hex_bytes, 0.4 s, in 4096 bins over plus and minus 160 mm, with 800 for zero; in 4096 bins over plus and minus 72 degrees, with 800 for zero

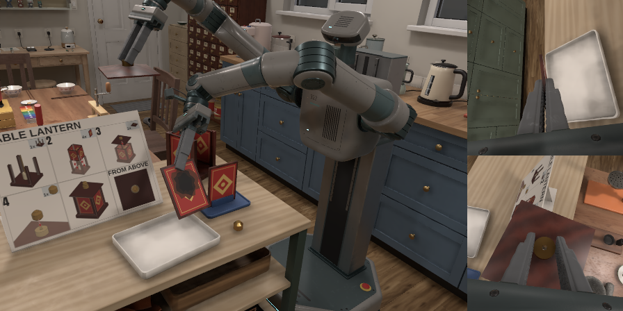R -313 205 1115, -42 82 -39, -68 0 73, 32. L -125 432 859, -16 63 -76, -55 58 60, 4. Base. Camera 626, 2 42 91, 100 -4 0

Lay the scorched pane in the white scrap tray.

800800800800800800D3087783FAB483680D84FFFF800800800
